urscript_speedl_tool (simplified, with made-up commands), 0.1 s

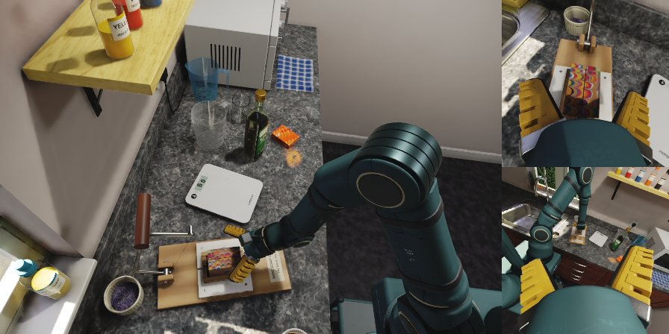R 692 331 358, -94 31 -12, -24 -38 90, 87. L 0 755 261, -79 60 -12, -15 0 99, 85. Camera 1773, 6 81 58, 100 -7 0

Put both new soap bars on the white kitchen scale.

right: speedl(in_tool([0.000, 0.000, 0.000, 0.00, 0.00, 0.00]), a=5)
right: rq_move(1)
left: speedl(in_tool([-0.055, -0.003, 0.075, -0.01, -0.03, -0.05]), a=5)
left: rq_move(122)
